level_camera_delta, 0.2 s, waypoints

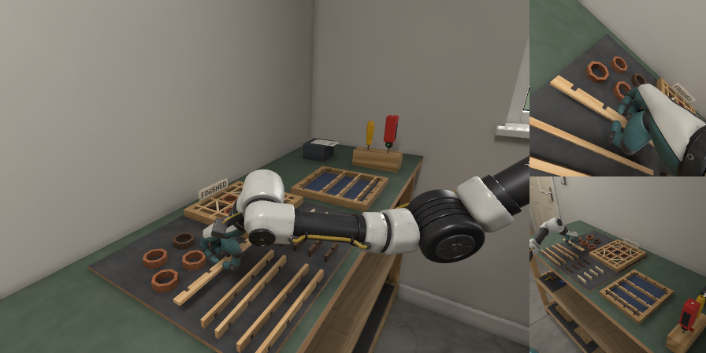R -104 431 564, 0 100 1, -83 -1 56, 5, tips 18 32 106, 18 61 108, 6 44 65, -10 42 57, -22 41 52. Base. Camera 469, -1 36 93, 100 2 0

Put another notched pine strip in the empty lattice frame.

R508489510500506500495t500503498i500497498m500500501r500500500l501499501 B500500500
